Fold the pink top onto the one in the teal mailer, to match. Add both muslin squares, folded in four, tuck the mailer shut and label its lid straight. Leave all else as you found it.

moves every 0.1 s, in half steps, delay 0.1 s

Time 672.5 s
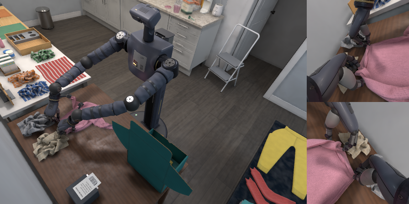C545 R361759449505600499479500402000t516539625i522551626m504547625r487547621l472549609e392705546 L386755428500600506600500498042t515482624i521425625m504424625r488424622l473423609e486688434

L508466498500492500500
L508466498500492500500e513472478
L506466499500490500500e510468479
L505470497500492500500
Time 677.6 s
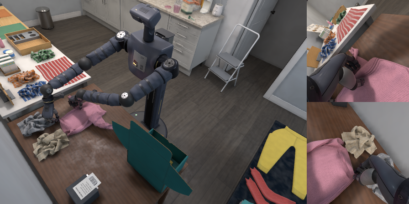C545 R361759448520597516487519403000t516539625i522552626m504547625r487547621l472549609e394697530 L385760484491599492568501427037t515479624i521428625m504427625r488426622l473424609e478694447

hold
Li500499501
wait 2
Lt500495500i500503500m500504500r500504500l500504500
L501510497t500494500i500505500m500505500r500505500l500505500
Lm500505500r500505500l500505500
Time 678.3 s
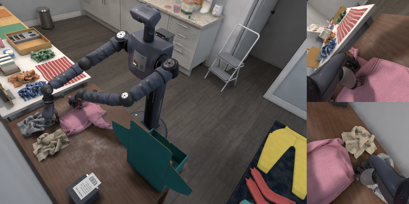C545 R361759448520597516487519403000t516539625i522552626m504547625r487547621l472549609e394697530 L385760484490599492568501427034t515478625i521428625m504429625r488428622l473426609e478694447

Lt500494500i500505500m500505500r500505500l500505500
Lt500494500i500505500m500505500r500505500l500505500
L501508497t500494500i500505500m500505500r500505500l500505500
Lt501493499i500506500m500505500r500505500l500505500
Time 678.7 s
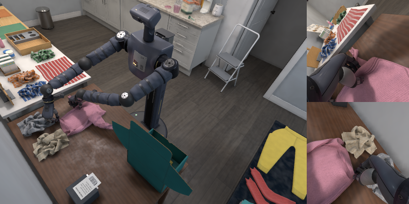C545 R361759448520597516487519403000t516539625i522552626m504547625r487547621l472549609e394697530 L385760484490599492568501427024t514473625i521433626m504434625r488434622l473432609e478694447

L501510497t501493499i500506500m500505500r500505500l500505500
Lt500493500i500506500m500506500r500505500l500505500
Lt500495500i500506500m500506500r500506500l500505500
Lt500495500i500506500m500506500r500506500l500505500
